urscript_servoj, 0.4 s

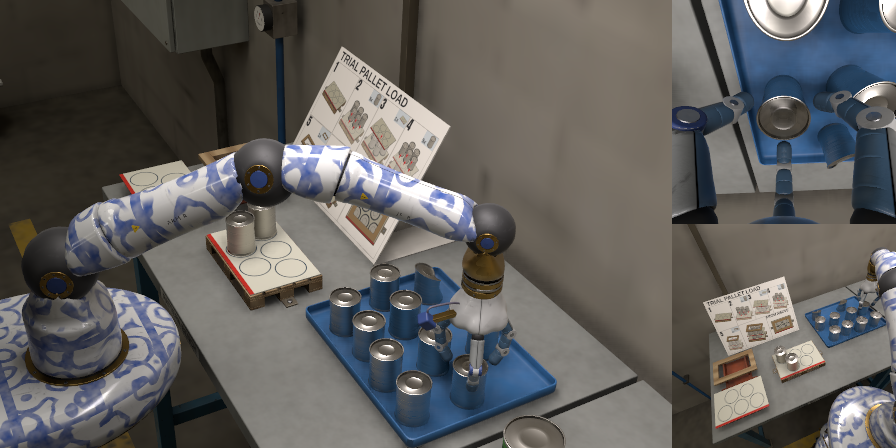R joints 22 58 -22 51 19 74 -96, 592 -314 73, -1 1 -100, 55 84 1, 67, tips 0 -42 146, 36 20 147, -35 21 146. Torso joints 535. Base. Camera -111 -1189 1048, 39 74 -55, 89 -46 1
servoj([0.3786, 1.0152, -0.3753, 0.8933, 0.3367, 1.2924, -1.6726])
rq_move(135)
set_thumb([0.000, -0.042, 0.146])
set_index([0.036, 0.020, 0.147])
set_middle([-0.035, 0.021, 0.146])
set_torso([0.535])
set_base([0.000, 0.000, 0.0000])

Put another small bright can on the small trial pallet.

servoj([0.3780, 1.0206, -0.3726, 0.9040, 0.3374, 1.2742, -1.6740])
rq_move(136)
set_thumb([0.000, -0.040, 0.146])
set_index([0.034, 0.020, 0.147])
set_middle([-0.034, 0.019, 0.146])
